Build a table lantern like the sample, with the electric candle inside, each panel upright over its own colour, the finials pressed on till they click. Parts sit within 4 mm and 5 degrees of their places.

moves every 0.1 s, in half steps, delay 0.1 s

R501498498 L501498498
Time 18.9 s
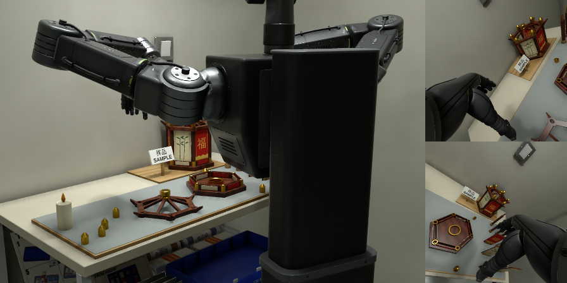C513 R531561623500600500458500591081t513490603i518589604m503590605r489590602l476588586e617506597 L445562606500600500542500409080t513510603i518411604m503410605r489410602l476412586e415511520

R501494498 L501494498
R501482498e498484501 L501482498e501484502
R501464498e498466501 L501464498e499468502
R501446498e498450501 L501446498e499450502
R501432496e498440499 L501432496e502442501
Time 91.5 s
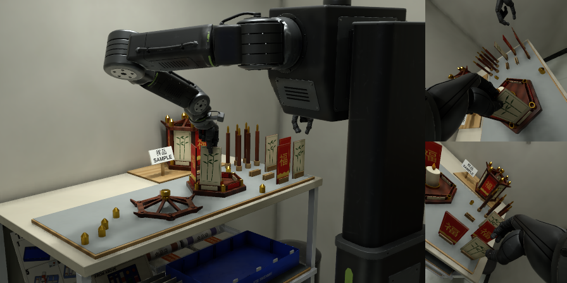C513 R574585659500600500430500571022t513522604i520556606m505557605r492534555l482533550e659519621 L496592613501600507464507407000t513463603i518451604m503452603r492466555l482467550e449517533

L496514499
L499510498
hold
hold
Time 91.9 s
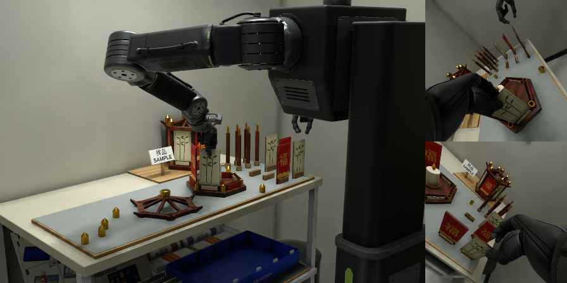C513 R574585659500600500430500571022t513522604i520556606m505557605r492534555l482533550e659519621 L495594613501600507464507407000t513463603i518451604m503452603r492466555l482467550e450518533

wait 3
Lt498504500i499498500m500497500
Lt499504500m501497500
Lt500504500i499498500
Lt500505500i500498500m500497500
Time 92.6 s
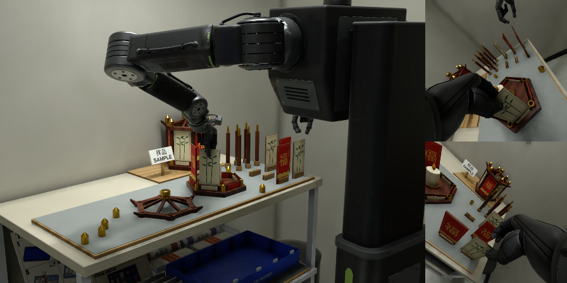C513 R574586659500600500430500571022t513522604i520556606m505557605r492534555l482533550e659519621 L495594613501600507464507407005t513466603i517449604m504449603r492466555l482467550e450518533

Lt499507501i500498500
Lt497508501i501497500m500496501
Lt497507501i501496501m500496502
hold
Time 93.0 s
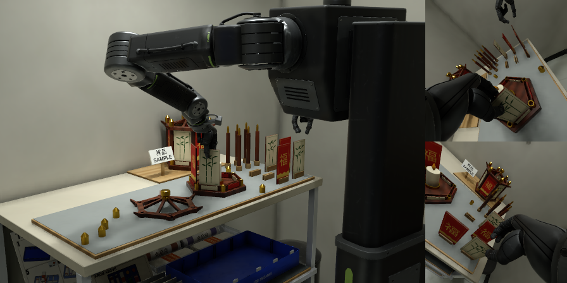C513 R574585659500600500430500571022t513522604i520556606m505557605r492534555l482533550e659519621 L495594613501600507464507407017t510475604i517445605m504445604r492466555l482467550e450518533

hold
L501480498t503507500i502495500m502495500
L497460495t503512500i502489500m502489500e497468497
L488442484500498500500t502511500e490450483
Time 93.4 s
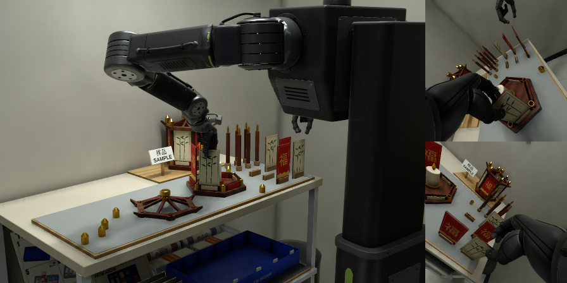C513 R574585659500600500430500571022t513522604i520556606m505557605r492534555l482533550e659519621 L495591613501600507464507407035t512484604i519436605m505436605r492466555l482467550e449516533

L471434469500496500500
L448436447498490499500
L430438430496486499500
L417440416494484498500
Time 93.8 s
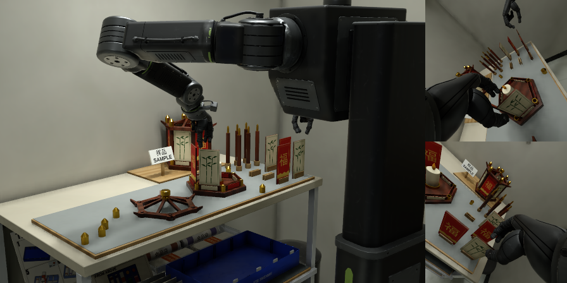C513 R574586659499600499430500571022t513522604i520556606m505557605r492534555l482533550e659519621 L489582607501600507468507405043t512488604i520433605m506433605r492466555l482467550e446508523

L410442410494484498500
L408442409494484500500
L408442409494484500500e500488369
L410442410494484500500e508498370
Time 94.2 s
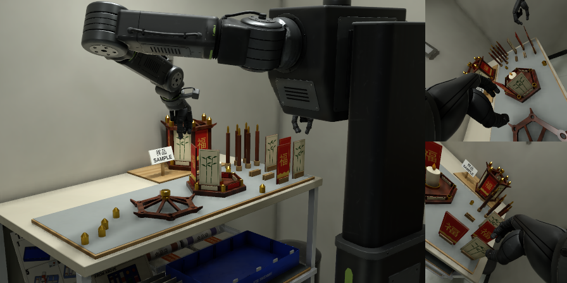C513 R574585659499600500430500571022t513522604i520556606m505557605r492534555l482533550e659519621 L474572593500600504477504403043t512489604i520433605m506433605r492466555l482467550e444502503

L411442408494482500500e517506376
L414446413496484501500
L420448419496484501500
L435458433496488499500
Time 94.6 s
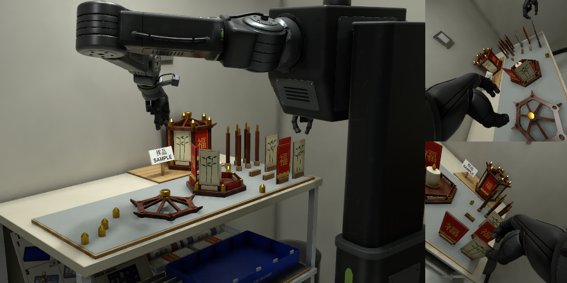C513 R574585659500600500430500571022t513522604i520556606m505557605r492534555l482533550e659519621 L459563579500600502486502401043t512489604i520433605m506433605r492466555l482467550e447504483

L451468450496490499500
L469480469
hold
hold
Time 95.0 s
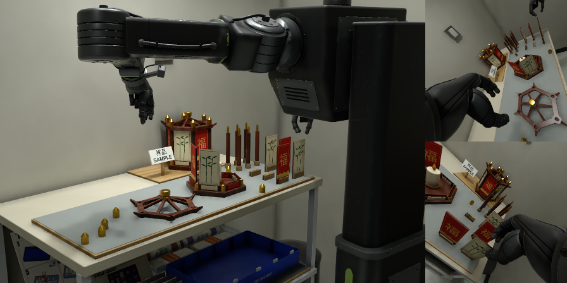C513 R574585659500600500430500571022t513522604i520556606m505557605r492534555l482533550e659519621 L453559573500600501491501400043t512489604i520433605m506433605r492466555l482467550e450506476

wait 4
R502500499
hold
hold
hold
R497514503
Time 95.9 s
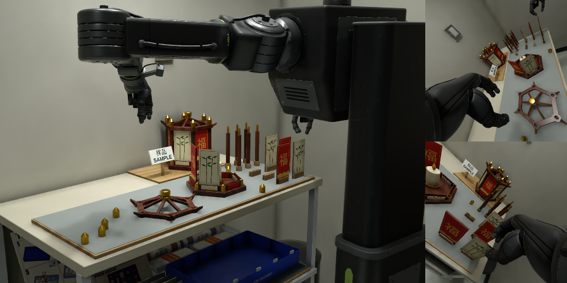C513 R574586659500600500430500571022t513522604i520556606m505557605r492534555l482533550e659519621 L453559573500600500491500400043t512489604i520433605m506433605r492466555l482467550e450506476

R492530508
R489544510501498498500
R492550508
R497550503
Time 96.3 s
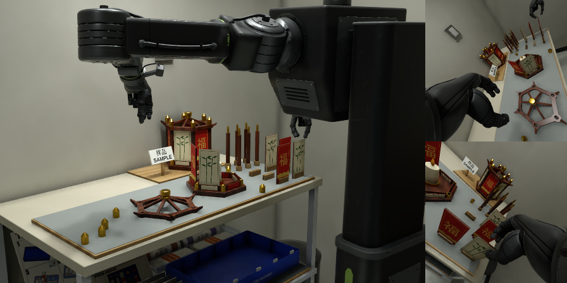C513 R572591660500600500429501571022t513522604i520556606m505557605r492534555l482533550e657523623 L453559573500600500491500400043t512489604i520433605m506433605r492466555l482467550e450506476

R500546500
R502530499
R501516498
hold
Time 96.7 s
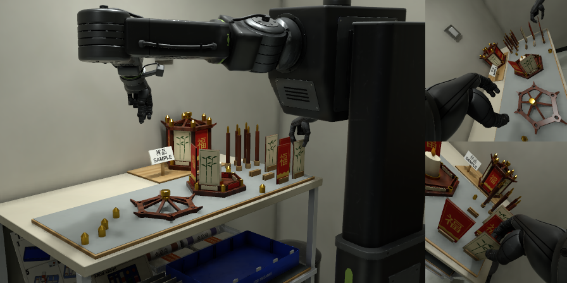C513 R572598661500600500429501571022t513522604i520556606m505557605r492534555l482533550e656525623 L453559573500600500491500400043t512489604i520433605m506433605r492466555l482467550e450506476

hold
hold
Rt500505500i498498500m499497500
Rt500506500i499495499m499495498
Rt500506500i499495499m499495498
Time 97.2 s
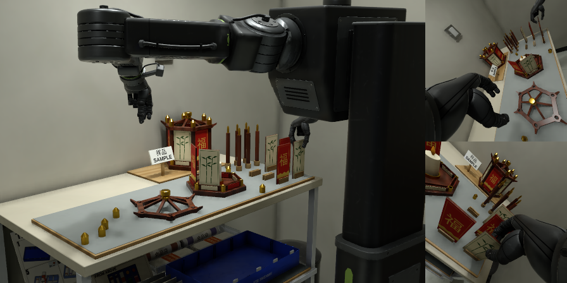C513 R572598661500600500429501571019t513524604i519555606m505556605r492534555l482533550e655526623 L453559573500600500491500400043t512489604i520433605m506433605r492466555l482467550e450506476

Rt500507500i500495499m499495498
Rt501507499i500495499m499496499
Rt501508499i500495499m499496499
Rt501508498i499495499m500496499
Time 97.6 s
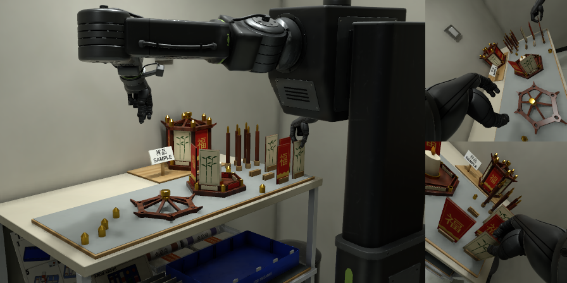C513 R572598661500600500429501571004t514533604i518549604m503549603r492534555l482533550e655526623 L453559573500600500491500400043t512489604i520433605m506433605r492466555l482467550e450506476

Rt501509497i499495498m500496498
Rt501511496m501496498
Rt501512496m500495498
Rt501512495m500495497
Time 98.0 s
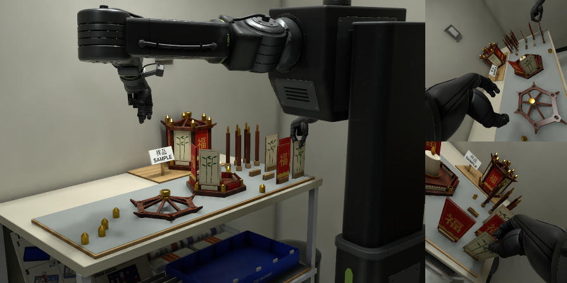C513 R572598661500600500429501571000t514536604i518548604m503548603r492534555l482533550e655526623 L453559573500600500491500400043t512489604i520433605m506433605r492466555l482467550e450506476

Rt500513494
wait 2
R502478499
R502456499
R502426499
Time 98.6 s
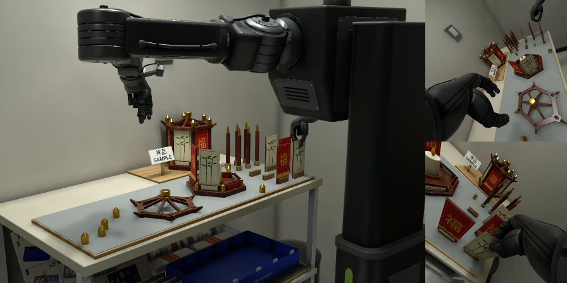C513 R572594661500600500429500571000t513536603i518548604m503548602r492534555l482533550e656525623 L453559573500600500491500400043t512489604i520433605m506433605r492466555l482467550e450506476

R501406498
R501386498502500499500
R501372498
R501362498502500499500
